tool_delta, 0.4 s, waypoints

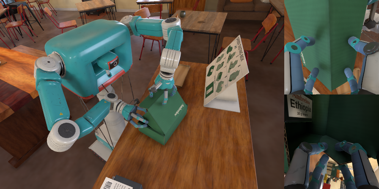R -28 606 478, 84 20 -51, -19 -77 -61, 24, tips 0 -19 123, 18 0 123, 0 18 123, -17 0 123. L 51 532 577, -14 98 12, -98 -13 -13, 86, tips 0 50 123, 49 0 123, 0 -49 123, -50 0 123. Base. Camera 719, -6 67 74, 100 8 0

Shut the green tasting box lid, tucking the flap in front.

R496492457500500500499t500501500i500500500m500501500r500500499 L500500500500500500501t500500500i500500500m500500500r501500499
